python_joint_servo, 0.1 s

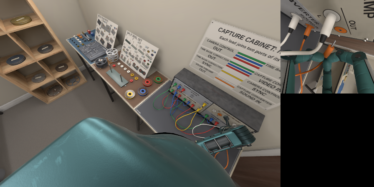R joints 30 22 100 9 -98 53, 536 -305 983, 42 -68 -60, -15 -71 69, 3, tips 0 -16 136, 8 4 138, -4 2 138. Torso joints 732. Base. Camera 82 48 1614, 40 37 -84, 68 -73 0
arm.servo_j([0.517, 0.385, 1.743, 0.151, -1.717, 0.916])
arm.gripper.move(0.003)
arm.move_thumb(0.000, -0.016, 0.136)
arm.move_index(0.008, 0.004, 0.138)
arm.move_middle(-0.004, 0.002, 0.138)
torso.move(0.732)
base.move(0.000, 0.000, 0.000)

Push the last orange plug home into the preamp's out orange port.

arm.servo_j([0.515, 0.384, 1.742, 0.152, -1.711, 0.923])
arm.gripper.move(0.000)
arm.move_thumb(0.000, -0.012, 0.133)
arm.move_index(-0.004, -0.003, 0.129)
arm.move_middle(0.007, -0.004, 0.130)
